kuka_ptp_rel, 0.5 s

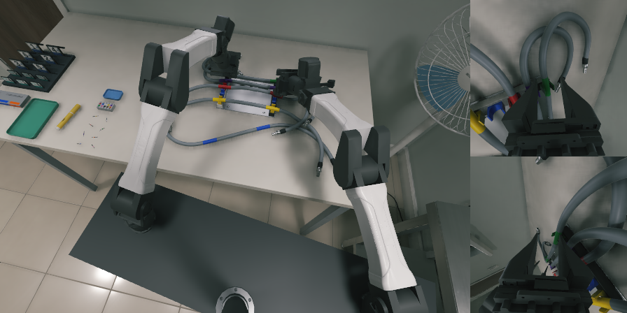R joints 29 76 38 6 79 -81, 710 50 73, 65 59 -48, -52 -11 -84, 37. L joints 1 60 52 38 89 -82, 676 326 63, 50 -3 -87, 86 12 49, 41. Camera 14 21 707, 44 16 -89, 34 -94 0

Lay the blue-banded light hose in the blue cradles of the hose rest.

R: PTP_REL {A1 1.51, A2 -12.64, A3 4.77, A4 16.43, A5 0.04, A6 0.00}
R: GRIP(49.7)
L: PTP_REL {A1 1.70, A2 -15.23, A3 16.04, A4 7.27, A5 0.22, A6 6.94}
L: GRIP(50.1)
